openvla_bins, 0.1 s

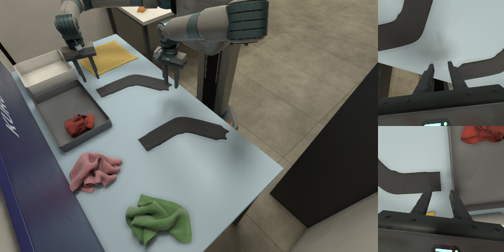R -480 -238 1030, -1 62 78, -91 32 -26, 50. L -82 -197 981, -3 60 80, -93 -31 20, 40. Base. Camera 765, 0 -62 -79

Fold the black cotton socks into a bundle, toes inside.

131 127 129 128 123 122 90 122 119 137 127 128 127 80 128 128 128
